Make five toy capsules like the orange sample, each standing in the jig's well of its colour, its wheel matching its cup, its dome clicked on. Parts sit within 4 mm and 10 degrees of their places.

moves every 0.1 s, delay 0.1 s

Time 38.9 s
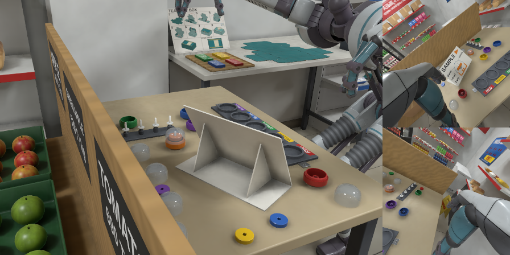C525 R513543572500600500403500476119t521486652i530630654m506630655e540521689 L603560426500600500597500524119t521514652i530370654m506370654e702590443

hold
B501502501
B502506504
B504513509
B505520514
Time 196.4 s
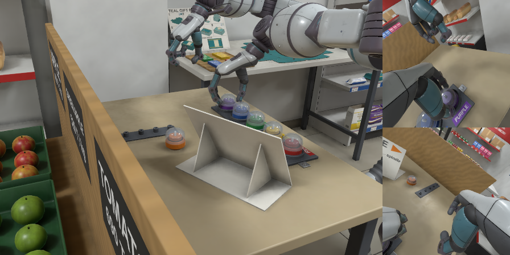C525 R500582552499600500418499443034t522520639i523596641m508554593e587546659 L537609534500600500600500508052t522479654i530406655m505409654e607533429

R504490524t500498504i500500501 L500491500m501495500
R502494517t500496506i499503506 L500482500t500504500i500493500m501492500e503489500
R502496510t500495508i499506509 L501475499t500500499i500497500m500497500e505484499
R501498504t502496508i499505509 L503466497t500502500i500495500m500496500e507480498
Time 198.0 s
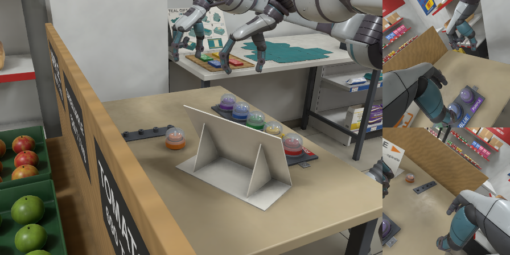C525 R502579560500600500418499443047t521512653i522604654m508554593e592548663 L547579524500600500600500508080t522492653i530391655m506392655e618517418

hold
hold
hold
hold
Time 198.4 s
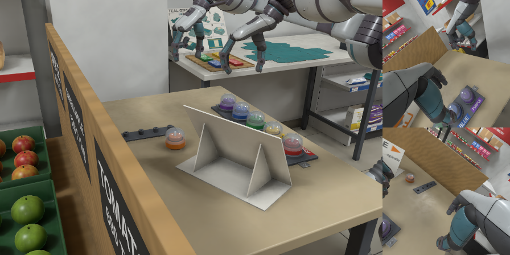C525 R501579560500600500418499443047t521512653i522604654m508554593e592548663 L547579524500600500600500508080t522492653i530391655m506392655e618517418

done
